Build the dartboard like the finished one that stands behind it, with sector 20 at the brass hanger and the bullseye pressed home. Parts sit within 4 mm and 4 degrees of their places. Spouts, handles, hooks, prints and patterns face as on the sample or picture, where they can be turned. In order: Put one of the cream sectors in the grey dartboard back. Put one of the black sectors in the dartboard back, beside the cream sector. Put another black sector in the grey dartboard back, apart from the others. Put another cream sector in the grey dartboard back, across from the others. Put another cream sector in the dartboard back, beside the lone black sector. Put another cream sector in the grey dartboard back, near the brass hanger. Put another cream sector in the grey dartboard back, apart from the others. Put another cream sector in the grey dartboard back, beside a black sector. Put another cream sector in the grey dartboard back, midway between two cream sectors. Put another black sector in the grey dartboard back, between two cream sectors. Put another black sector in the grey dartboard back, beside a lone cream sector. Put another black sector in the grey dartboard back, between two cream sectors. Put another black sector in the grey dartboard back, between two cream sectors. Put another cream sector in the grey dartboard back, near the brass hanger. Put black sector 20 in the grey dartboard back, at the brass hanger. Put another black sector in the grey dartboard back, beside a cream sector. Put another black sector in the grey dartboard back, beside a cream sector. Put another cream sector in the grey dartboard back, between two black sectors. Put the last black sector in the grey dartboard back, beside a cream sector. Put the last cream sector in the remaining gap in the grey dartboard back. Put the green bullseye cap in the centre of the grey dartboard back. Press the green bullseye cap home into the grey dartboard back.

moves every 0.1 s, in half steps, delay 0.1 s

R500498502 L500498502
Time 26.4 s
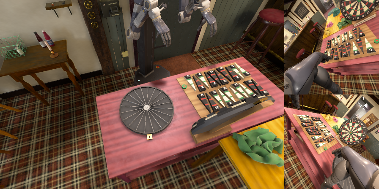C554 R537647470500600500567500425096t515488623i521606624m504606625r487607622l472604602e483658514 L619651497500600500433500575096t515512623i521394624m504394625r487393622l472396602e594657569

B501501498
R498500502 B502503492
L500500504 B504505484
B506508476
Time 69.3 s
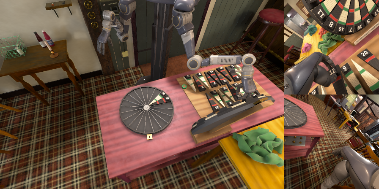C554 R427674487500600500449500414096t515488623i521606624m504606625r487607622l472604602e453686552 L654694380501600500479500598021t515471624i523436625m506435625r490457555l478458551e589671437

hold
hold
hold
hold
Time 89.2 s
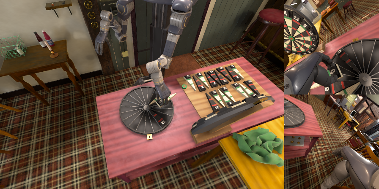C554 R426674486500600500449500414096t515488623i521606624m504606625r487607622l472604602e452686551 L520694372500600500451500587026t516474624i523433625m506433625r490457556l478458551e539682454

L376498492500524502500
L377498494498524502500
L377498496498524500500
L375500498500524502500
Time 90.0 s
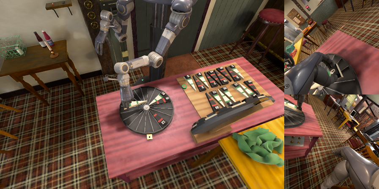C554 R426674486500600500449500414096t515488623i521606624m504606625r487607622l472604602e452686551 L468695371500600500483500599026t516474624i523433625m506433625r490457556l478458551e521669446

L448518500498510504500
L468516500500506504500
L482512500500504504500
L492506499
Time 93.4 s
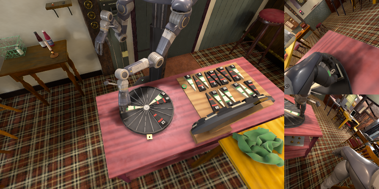C554 R426674486500600500449500414096t515488623i521606624m504606625r487607622l472604602e452686551 L465709372499600500493500600026t516474624i524433625m506433625r490457556l478458551e523672448

L502504500
L502502500
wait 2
Lt501488497i499506498m500505498
L504498500t500501500i500501500m500501500
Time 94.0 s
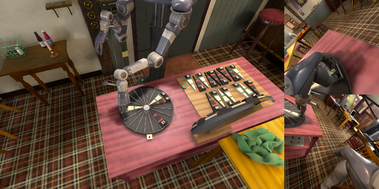C554 R426674486500600500449500414096t515488623i521606624m504606625r487607622l472604602e452686551 L464709372501600500493500600027t516475624i524433625m506433625r490457556l478458551e523672448

L504496500t500502500i500498500m500499500
Lt500502500i500497500m500497500
L502492502t500502500i500496500m500496500
L502484502t500502500i500496500m500496500
L500476502t500502500
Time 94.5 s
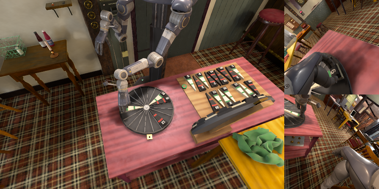C554 R426674486500600500449500414096t515488623i521606624m504606625r487607622l472604602e452686551 L465708372501600500493500600032t516478625i524430625m506430625r490457556l478458551e523671448

L502470502r500502502l500501502
L510462501t499500500r500501504l500501503
L520456502r500503505l501502506
L538462502500498502500r500501506l500501504
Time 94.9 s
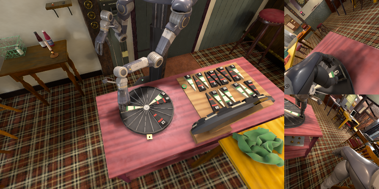C554 R426674486500600500449500414096t515488623i521606624m504606625r487607622l472604602e452686551 L466701372501600500493500600037t516479625i524428625m506428625r490459558l478459553e523671447

L557470503l500500503
L577480503500498500500r500500504l500500502
L595488503500496500500
L613494505500496500500r500500502
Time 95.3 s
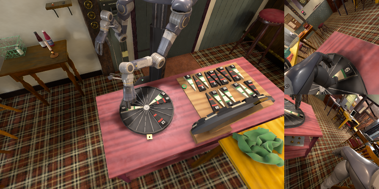C554 R426674486500600500449500414096t515488623i521606624m504606625r487607622l472604602e452686551 L480695372500600500492500600036t515479625i524428625m506428625r490460564l478460557e530677450

L627498505500496500500l501500501
L634500507500494500500r500500501
L632500507500494500500
L631500505500496498500l500501501
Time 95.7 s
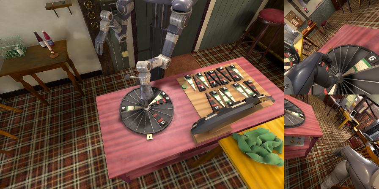C554 R426674486500600500449500414096t515488623i521606624m504606625r487607622l472604602e452686551 L504695373499600500488500599036t515479625i524428625m506428625r490460566l479460559e540683455

L631500505500496498500
L631500505500494500500
L632500507500494500500
L632500507500496500500
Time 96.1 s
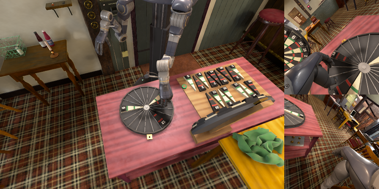C554 R426674486500600500449500414096t515488623i521606624m504606625r487607622l472604602e452686551 L534695373499600499484501599036t515479625i524428625m506428625r490460566l479461559e550687461

L631500505500496500500
L631500505500494500500
L632500507500494498500
L632500507500494498500
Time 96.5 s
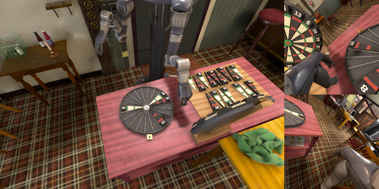C554 R426674486500600500449500414096t515488623i521606624m504606625r487607622l472604602e452686551 L567695374499600500480500598036t515479625i524428625m506428625r490460566l478461559e555688462

L631498505
L632498507500496500500
L630500507500494500500
L630500507500494500500
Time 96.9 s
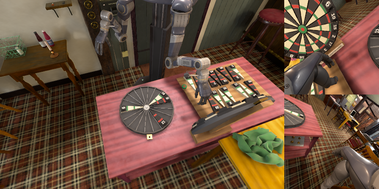C554 R426674486500600500449500414096t515488623i521606624m504606625r487607622l472604602e452686551 L593695375499600500477500597036t515479625i524428625m506428625r490460566l478461559e558687456

L632500507500496498500
L632502507500496498500
L627506505500494498500e550466448
L616514507
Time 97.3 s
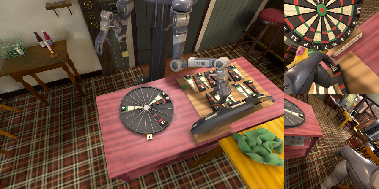C554 R426674486500600500449500414096t515488623i521606624m504606625r487607622l472604602e452686551 L626696376499600500473500596036t515479625i524428625m506428625r490460566l478461559e570679441

L599522507500496498500
L579526505
L559526503
L537524504498498498500
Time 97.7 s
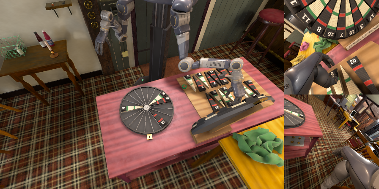C554 R427674486500600500449500414096t515488623i521606624m504606625r487607622l472604602e452686551 L645700376499600500471500596036t515479625i524428625m506428625r490460566l478461559e578675437

L521518504
L510512503500498500500
hold
hold
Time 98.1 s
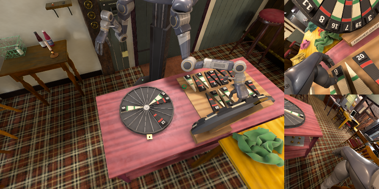C554 R427674486500600500449500414096t515488623i521606624m504606625r487607622l472604602e452686551 L651705377499600500470500595036t515479625i524428625m506428625r490460566l478461559e582674437

hold
hold
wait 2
L496498502
hold
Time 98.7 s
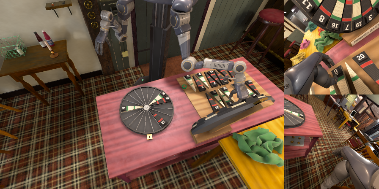C554 R427674486500600500449500414096t515488623i521606624m504606625r487607622l472604602e452686551 L651705376499600500470500595036t515479625i524428625m506428625r490460566l478461559e581674437

hold
hold
L498504502
L498512500
L498516500
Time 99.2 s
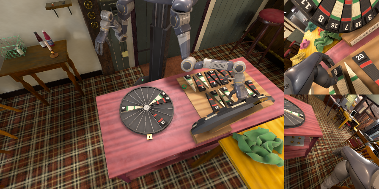C554 R427674486500600500449500414096t515488623i521606624m504606625r487607622l472604602e452686551 L650706376499600500470500595036t515479625i524428625m506428625r490460566l478461559e581674437

L498516502
L498514502
L500510500
L500506502
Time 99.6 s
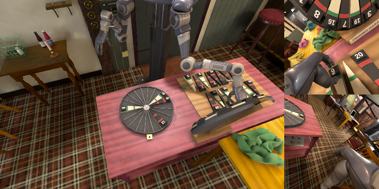C554 R427674486500600500449500414096t515488623i521606624m504606625r487607622l472604602e452686551 L650710376499600500470500595036t515479625i524428625m506428625r490460566l478461559e580675438

L500502502
hold
hold
Lt500495500i500504500m500505500
Lt500494500i500505500
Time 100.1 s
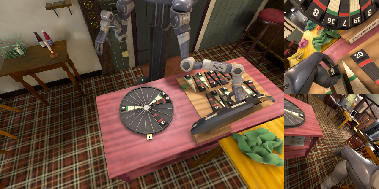C554 R426674486500600500449500414096t515488623i521606624m504606625r487607622l472604602e452686551 L650710376499600500470500595035t515478625i524428625m506428625r490460566l478461559e580675439

Li500505500m500505500
Lt500495500i500505500m500506500
Lt500495500i500505500m500506500
Lt500495500i500505500m500503500
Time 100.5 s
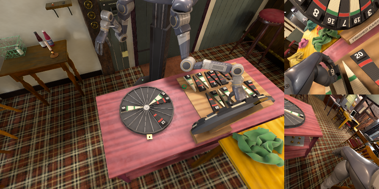C554 R426674486500600500449500414096t515488623i521606624m504606625r487607622l472604602e452686551 L650710376499600500470500595024t515473625i524434626m506435626r490460566l478461559e580675438

Lt500495499i500502500m500503499
Lt501486496i499505498m500506497r500499498l500499498
Lt502478492i498509496m499510495r500500497l501500497
Lt502476491i498511496m499511495l501499497
Li499512497m499513495r500500497l501499498
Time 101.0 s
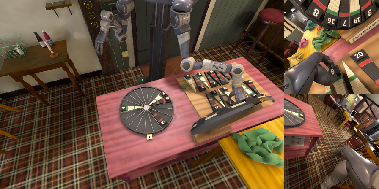C554 R427674486500600500449500414096t515488623i521606624m504606625r487607622l472604602e452686551 L650710376499600500470500595021t515471624i523435625m506435625r490460564l479461557e580675439

L498492502t502477492r500500497l501500498
L498486504r500500497l500500498
L500476502i498512496r500500497l500500498
L500468502
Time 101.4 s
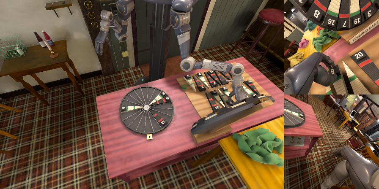C554 R427674486500600500449500414096t515488623i521606624m504606625r487607622l472604602e452686551 L650708376499600500470500595021t515471624i524435626m506436625r490460561l479460555e581675438

L494460501500498500500r500499497l500499498
L486456500
L473458495500496500500
L461466490500492500500r499499498l500499498
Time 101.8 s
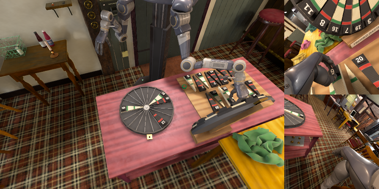C554 R427674486500600500449500414096t515488623i521606624m504606625r487607622l472604602e452686551 L649701376499600500469500595020t515471624i524436625m506436625r490459558l479459553e580674437

L446476486500490500500
L433482482500486500500
L419488479500484500500m500512495r500498499
L411494476500482500500
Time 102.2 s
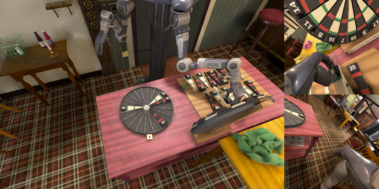C554 R427674486500600500449500414096t515488623i521606624m504606625r487607622l472604602e452686551 L637695372500600500461500592020t515471624i524436625m506436625r490458556l478458551e573676438

L406496475500482500500
L406498475500482500500
L406498475500482502500
L406498473500482502500
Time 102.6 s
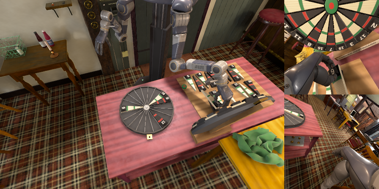C554 R426674486500600500449500414096t515488623i521606624m504606625r487607622l472604602e452686551 L614695366500600499447501585020t515471624i524436625m507436625r490457556l478458551e560681443

L406498473502482500500
L406498475502482500500
L406498475500482502500
L406498473498480502500
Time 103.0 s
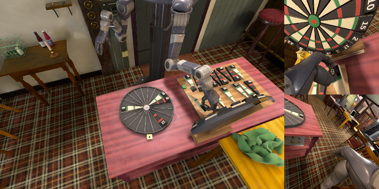C554 R426674486500600500449500414096t515488623i521606624m504606625r487607622l472604602e452686551 L593694360500600500436500577020t515471624i524436625m507436625r490457556l478458551e552681444

L406500473500480500500
L406500475500482500500
L406500475500482500500
L408502474500482500500
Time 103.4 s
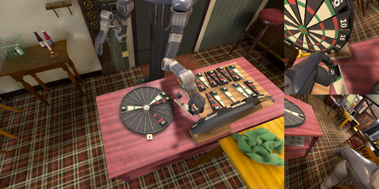C554 R426674486500600500449500414096t515488623i521606624m504606625r487607622l472604602e452686551 L574695355500600500427500568020t515471624i524436625m507436625r490457556l478458551e547679443

L417508477498484500500
L429512480498486498500
L444516484498488496500
L458516489498492496500
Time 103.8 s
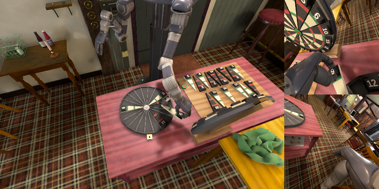C554 R426674486500600500449500414096t515488623i521606624m504606625r487607622l472604602e452686551 L554697349502600499418502557020t515471624i524436625m507436625r490457556l478458551e538673438

L473514493498496498500
L484512498498496498500
L492508501498498500500
L498502500
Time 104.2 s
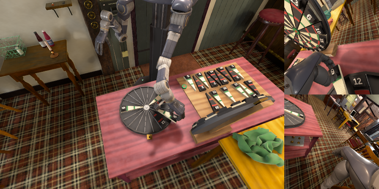C554 R426674486500600500449500414096t515488623i521606624m504606625r487607622l472604602e452686551 L548700347504600498416505554020t515471624i524436625m507436625r490457556l478458551e537673438

L500500502500500500500
L502498502
hold
hold
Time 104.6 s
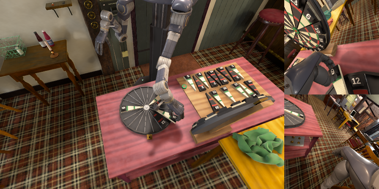C554 R426674486500600500449500414096t515488623i521606624m504606625r487607622l472604602e452686551 L548700347504600497416505554020t515471624i524436625m507436625r490457556l478458551e537673438

hold
hold
hold
L502500502
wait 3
L502506500498500498500
L502514500
